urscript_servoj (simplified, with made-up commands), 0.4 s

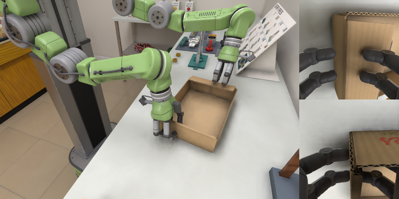R joints -9 -4 43 68 141 114 60, 557 -125 862, 23 2 -97, -1 100 2, 5, tips 19 -5 127, 18 16 128, -18 16 128, -18 -5 129. L joints 7 28 35 35 161 125 -135, 632 162 917, 0 -41 -91, 2 -91 41, 34, tips 18 25 130, 18 -25 131, -18 -25 130, -18 24 130. Torso joints 745. Base. Camera 715 -486 1319, -43 66 -62, 85 53 -3
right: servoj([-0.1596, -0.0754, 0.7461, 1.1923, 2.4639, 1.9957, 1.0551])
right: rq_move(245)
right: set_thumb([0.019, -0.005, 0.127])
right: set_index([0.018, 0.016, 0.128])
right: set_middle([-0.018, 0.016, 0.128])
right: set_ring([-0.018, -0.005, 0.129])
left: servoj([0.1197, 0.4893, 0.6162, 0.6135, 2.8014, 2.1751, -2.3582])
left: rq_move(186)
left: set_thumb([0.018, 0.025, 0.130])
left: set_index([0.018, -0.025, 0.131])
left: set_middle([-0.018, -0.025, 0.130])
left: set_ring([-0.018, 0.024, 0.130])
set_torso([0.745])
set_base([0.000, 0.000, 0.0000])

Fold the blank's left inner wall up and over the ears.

right: servoj([-0.1595, -0.0742, 0.7464, 1.1903, 2.4661, 1.9963, 1.0469])
right: rq_move(255)
right: set_thumb([0.019, 0.002, 0.122])
right: set_index([0.018, 0.000, 0.119])
right: set_middle([-0.018, -0.003, 0.116])
right: set_ring([-0.018, 0.017, 0.113])
left: servoj([0.0470, 0.5078, 0.5500, 0.6064, 2.7368, 2.0542, -2.2547])
left: rq_move(184)
left: set_thumb([0.018, 0.026, 0.131])
left: set_index([0.018, -0.026, 0.131])
left: set_ring([-0.018, 0.026, 0.132])
